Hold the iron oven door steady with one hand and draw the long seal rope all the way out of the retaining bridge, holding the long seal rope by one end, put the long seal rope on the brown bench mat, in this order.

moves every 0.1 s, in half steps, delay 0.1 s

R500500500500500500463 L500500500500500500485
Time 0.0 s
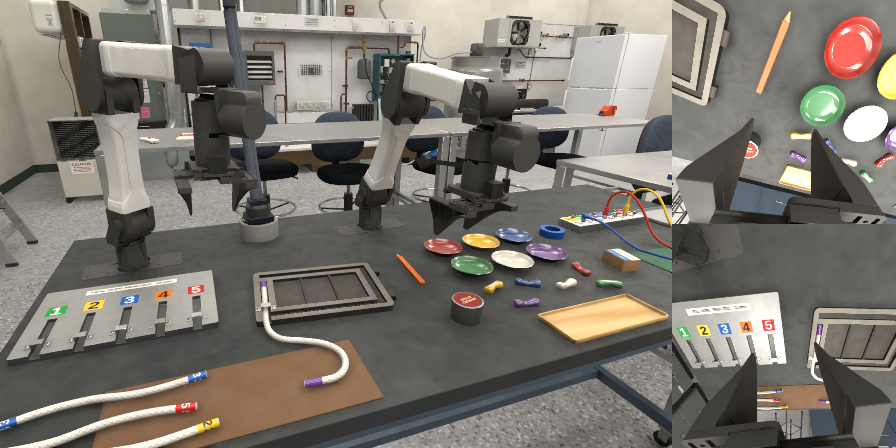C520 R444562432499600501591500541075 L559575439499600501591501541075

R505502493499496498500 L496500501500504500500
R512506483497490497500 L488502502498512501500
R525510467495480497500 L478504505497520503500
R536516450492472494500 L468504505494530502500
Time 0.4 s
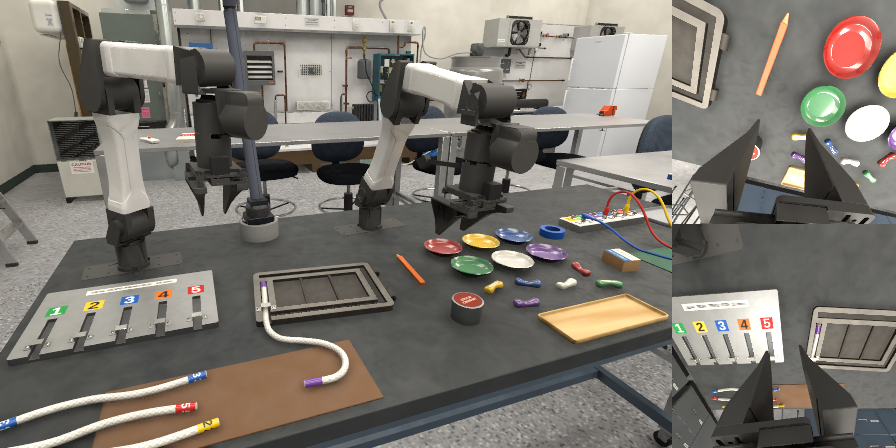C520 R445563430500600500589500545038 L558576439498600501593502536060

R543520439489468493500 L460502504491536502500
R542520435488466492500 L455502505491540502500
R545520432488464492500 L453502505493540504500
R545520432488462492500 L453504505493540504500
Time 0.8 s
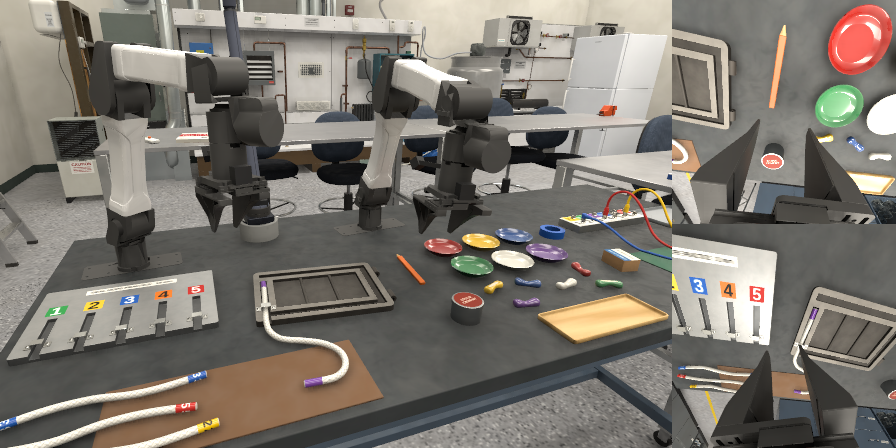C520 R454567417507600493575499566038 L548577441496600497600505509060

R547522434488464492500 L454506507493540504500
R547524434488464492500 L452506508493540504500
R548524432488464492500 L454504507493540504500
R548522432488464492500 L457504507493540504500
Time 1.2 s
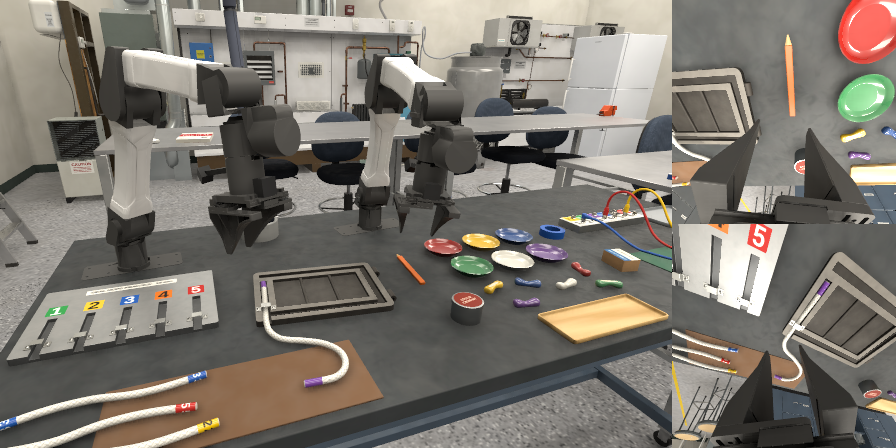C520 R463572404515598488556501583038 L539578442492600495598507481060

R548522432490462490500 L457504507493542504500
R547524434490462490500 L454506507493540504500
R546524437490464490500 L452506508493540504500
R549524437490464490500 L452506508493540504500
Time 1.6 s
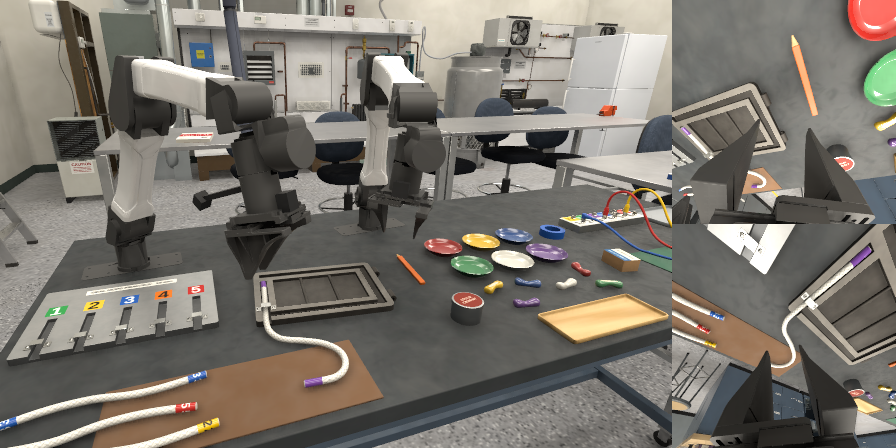C520 R472576391524596486533505594038 L531579443488599493589507455060

R551524436488462492500 L454504507493540504500
R551526436488462492500 L454506507491540505500
R549526437490464490500 L454506507491540505500
R551528436490464490500 L454508507493542504500
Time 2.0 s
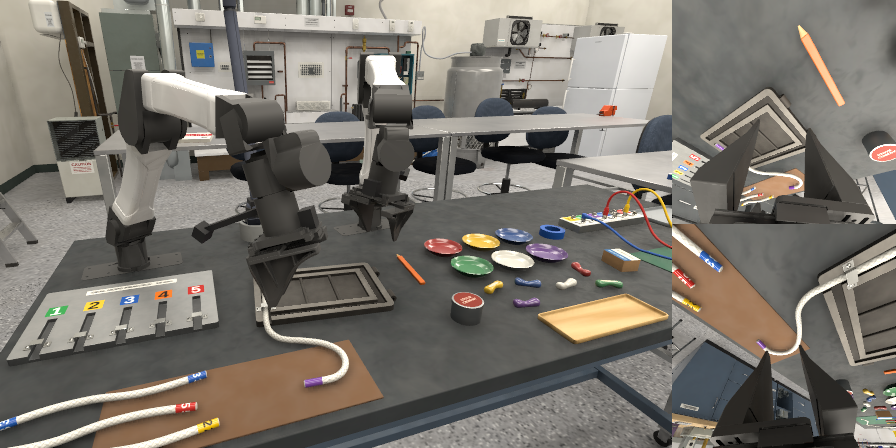C520 R482581379534593486509512599038 L522581445484598492573506432060

R548532435490464490500 L453510505493542504500
R546536437489464493500 L452512508493540504500
R538534446492470494500 L452512508493540504500
R528530459493476495500 L453512505493540504500
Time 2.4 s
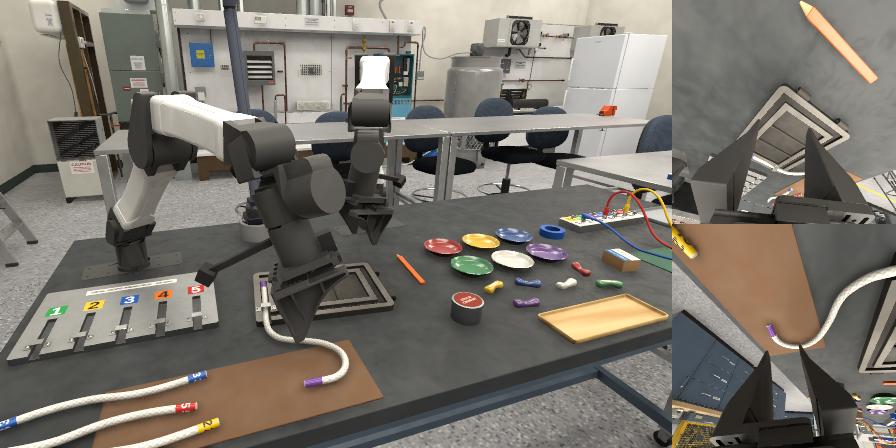C520 R491587367542590488486519597038 L513583446480598493552504415060

R515520475497486497500 L453518505493540504500
R508512488499494498500 L455524505493540504500
L464524506495534504500
L473520504495526504500
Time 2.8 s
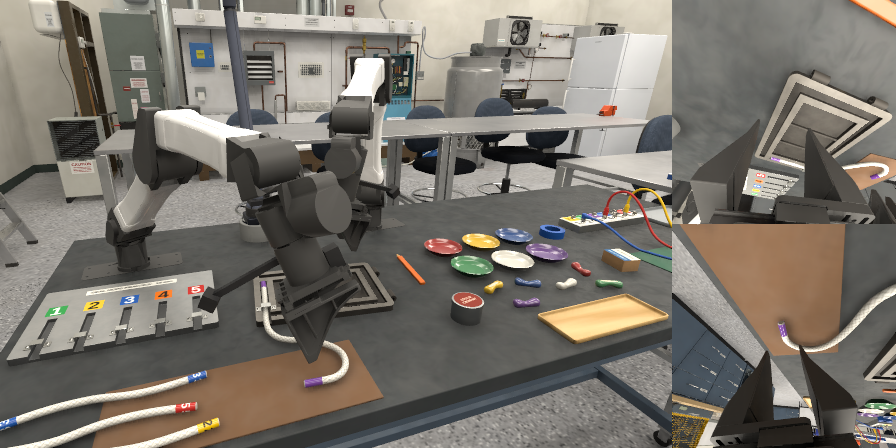C520 R493589364544589489481521596038 L505587447476597494528501404060

R499506498 L481514502497516503500
L490508503
hold
hold
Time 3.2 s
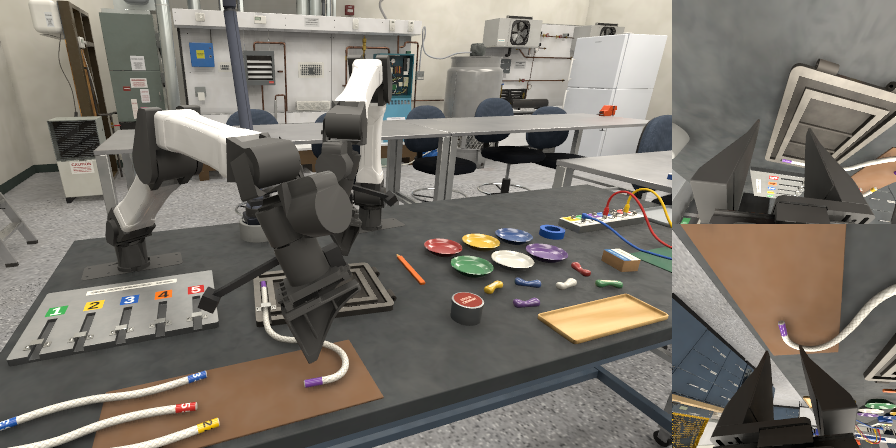C520 R493589364544589489481521596038 L503589447475597495521500402060

R502518496502498499492 L496516495498506501495
R505530493502498496500 L495530491496510501500
R505542493502500496500 L494544492497512500500
R503548495500500497500 L495550494497510500500
R503540497500500497500 L495546497
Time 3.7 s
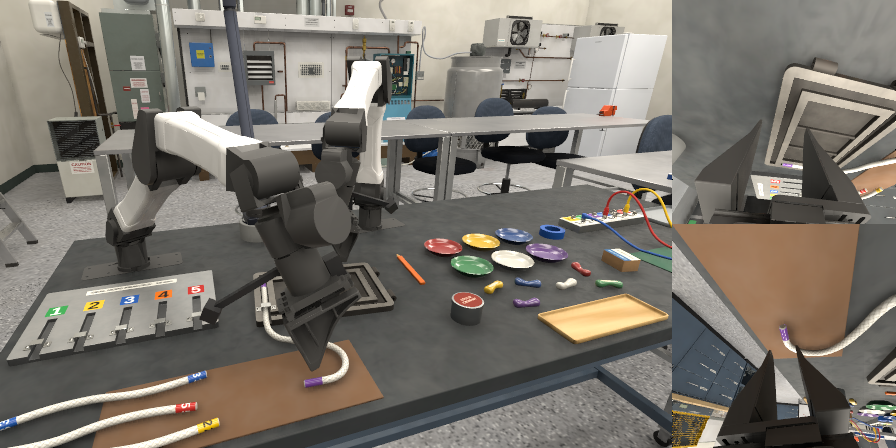C520 R494593363546588489481521596030 L502593446475597494517498401055

R500532500 L497536500500504500500
R499524498 L497528500
R499520498 L498524501
hold
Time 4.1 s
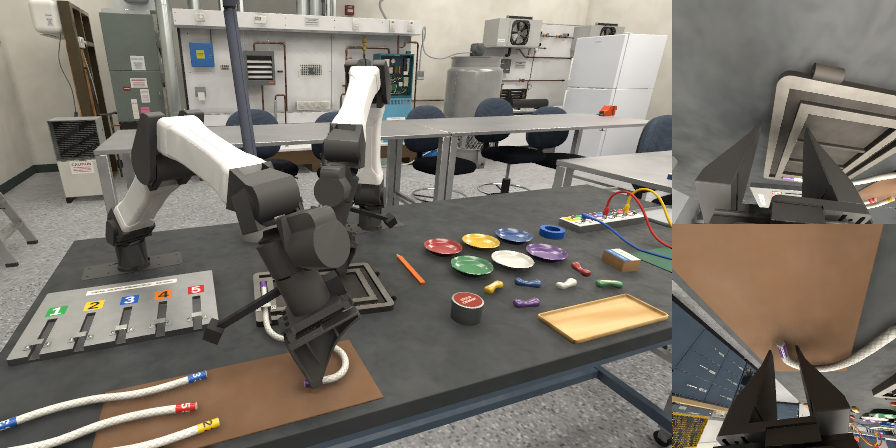C520 R494599363547588490481521596030 L502600445475597494514497401055

R499516498500500500470 L498516501500502500460
L498516501500502500460
L501516507504500499460
L498516507504502499490
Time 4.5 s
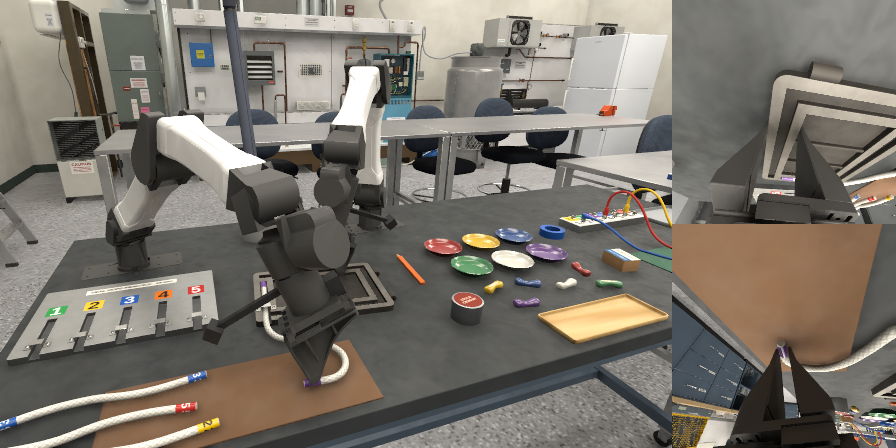C520 R494599363547588490481521596009 L502600444475596492514496401038

L499516506503502500490
L501516507503502500490
L498516507504502499500
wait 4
R498490494497500497500
R496462488494502492500
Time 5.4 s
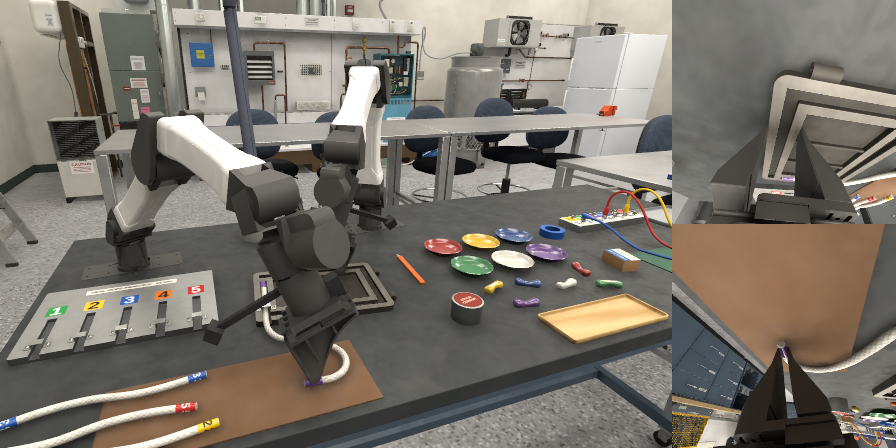C520 R494599363547588490481522596009 L502600444475596492514496401038

R491434474487504487500
R489416455481506480500
R484406433474508472500
R477408421472510472500
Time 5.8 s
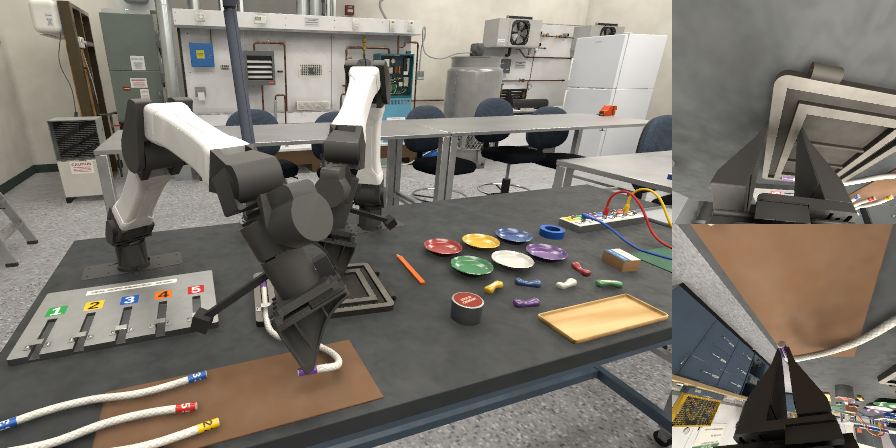C520 R491586355556580479488533594009 L502600444475596492514496401038

R471412423472510472500
R466412430471510474500
R458410442474510477500
R452404454476510481500
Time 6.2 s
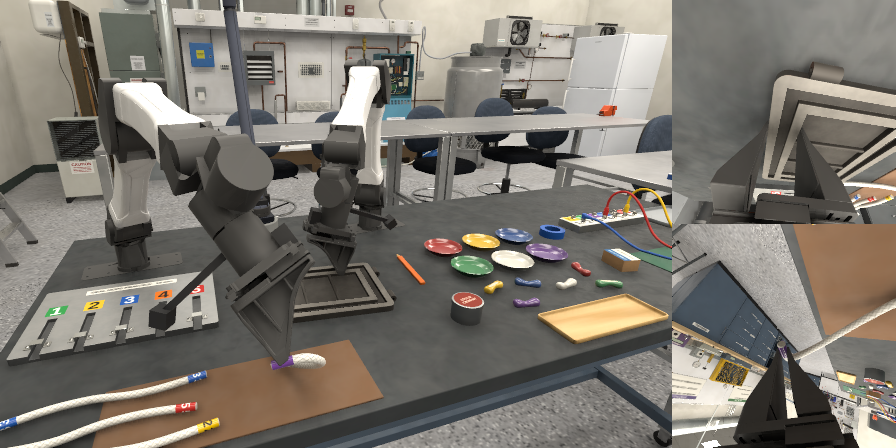C520 R485572342565566463500549587009 L502600444475596492514496401038

R447400466477508485500
R443396474479508486500
R441396478480510488500
R439398482480510488500
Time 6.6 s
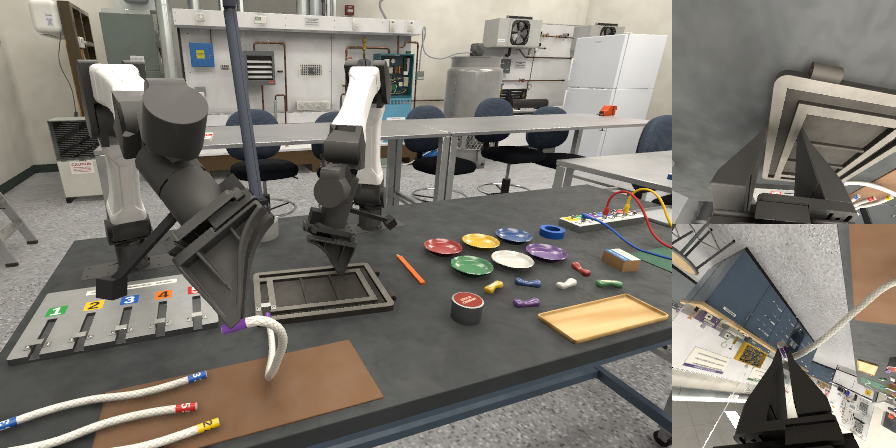C520 R474554336568554450511559580009 L502600444475596492514496401038

R439396485478510489500
R439396488480510491500
R440398487481510490500
R442404486482508491500
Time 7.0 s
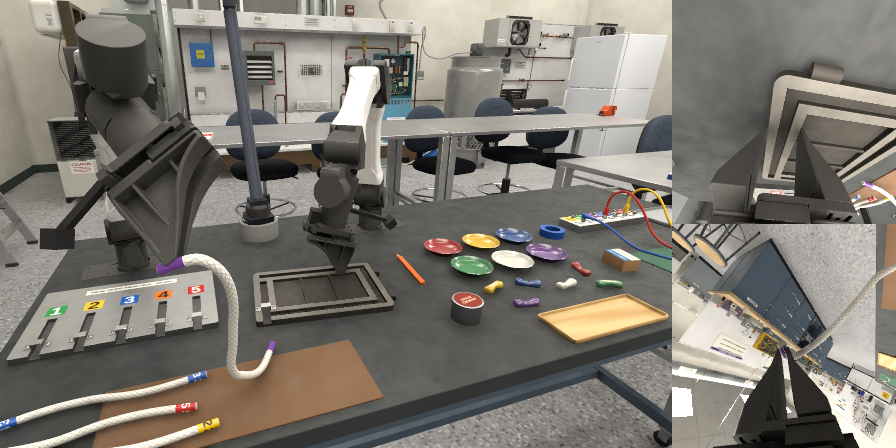C520 R462536333567544440520567571009 L502600444475596492514496401038

R451418488484508493500
R464432493488506494500
R480454498492502496500
hold
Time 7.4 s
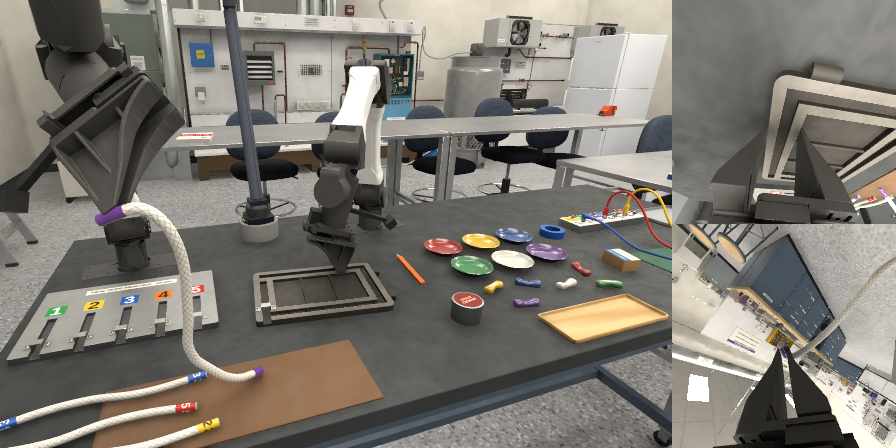C520 R454525331565537434526571565009 L502600444475596492514496401038

hold
R497480503
hold
hold
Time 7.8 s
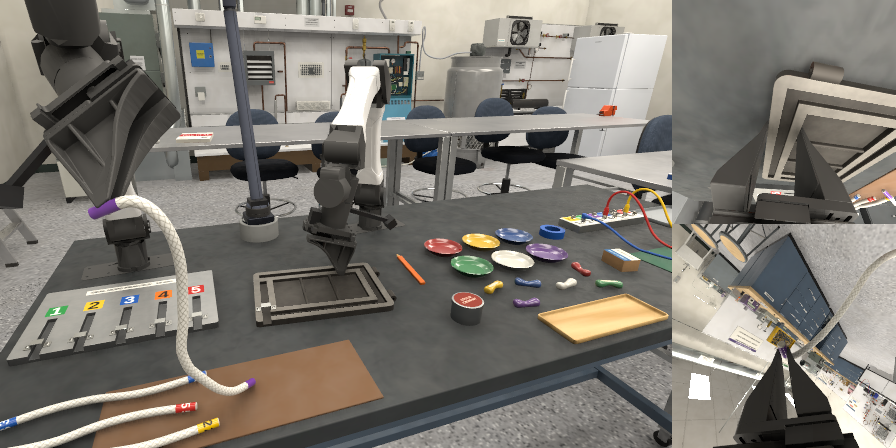C520 R454524330565537434526571565009 L502600444475596492514496401038

hold
R516482513492494499500 L499508506504502499522
R537484524489488499500 L499500506
R563492533486482501500 L499486506
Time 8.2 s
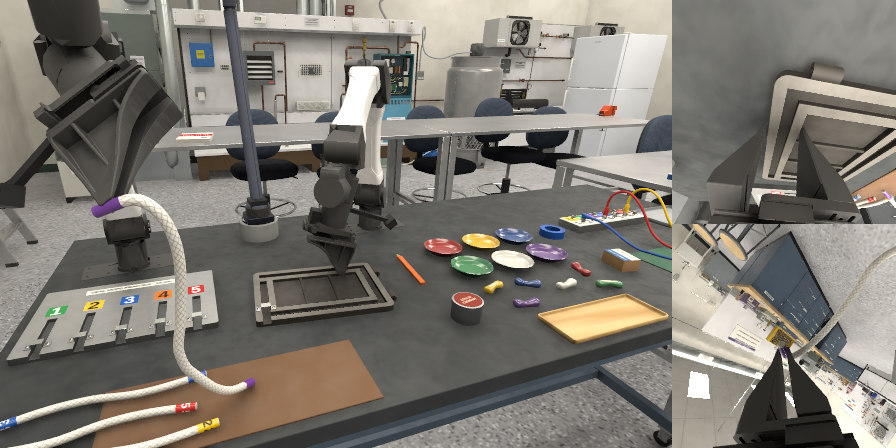C520 R457523332567535435524573564009 L502600445475597493514497401060

R587500540484476503500 L500468503
R599504548484472503500 L505444503498502501500
R599504551483472504500 L516428510
R601508552483472504500 L539428525
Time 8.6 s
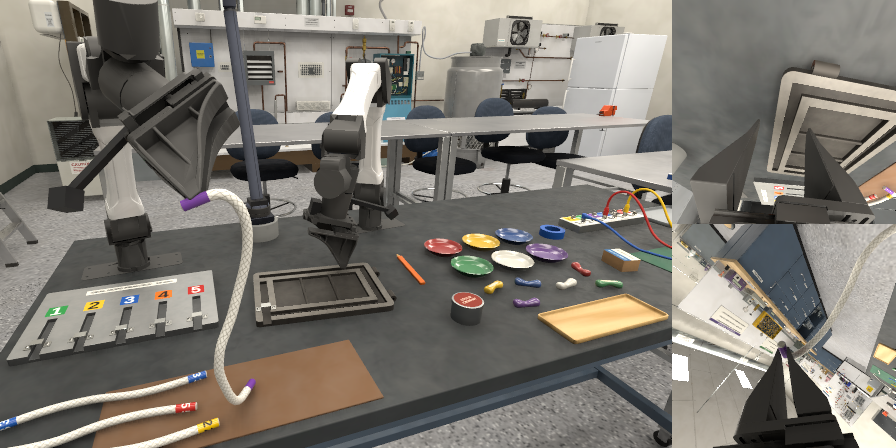C520 R475525341577532444511580560009 L504591447475597495513498401060

R601514552483470504500 L558442540
R601524552484470508500 L566454549
R596536551486468511500 L560466552
R582550550488468517500 L549476545
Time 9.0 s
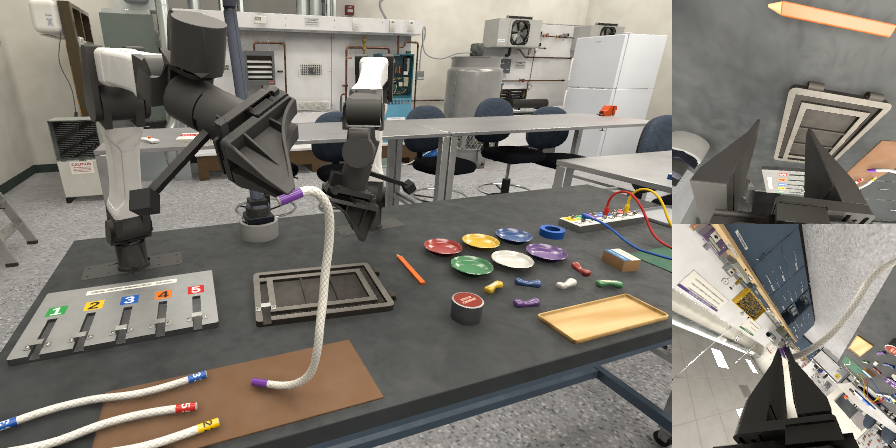C520 R492528350584530455498585552009 L514582453475597493514496401060

R562558545491470523500 L535484533
R530566537494476528500 L518492519
R503574529498480533500
R479580522502484534500
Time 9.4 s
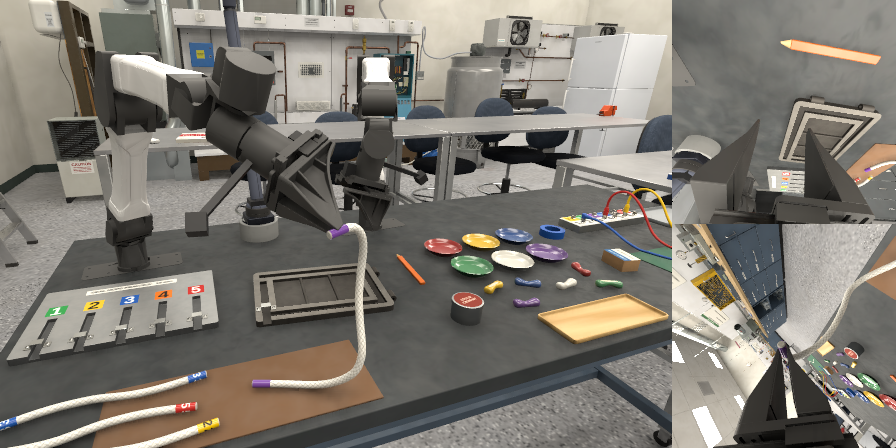C520 R501542358585544469473584546009 L520579458475597494513497401060

R463590518506486536500 L501500504
R454600519512488537500
R443606515516490539500
R434606510518492537500
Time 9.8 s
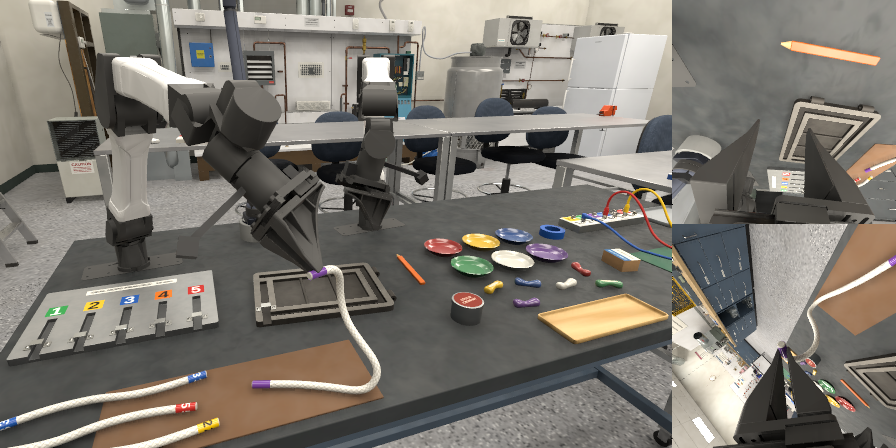C520 R494558362574564479450573547009 L520579458475597494513497401060

R424602508519492536500
R420598506521492535500
R421594505521494535500
R423594506522494534500
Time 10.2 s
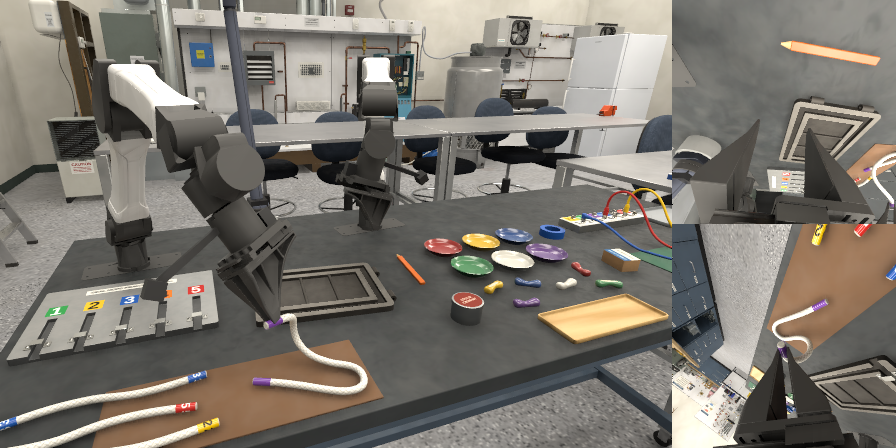C520 R477579363554584493430549552009 L520579458475597494513497401060

R425590507521496532500
R433580503519496526500
R443568500515498521500
R456554500513498516500
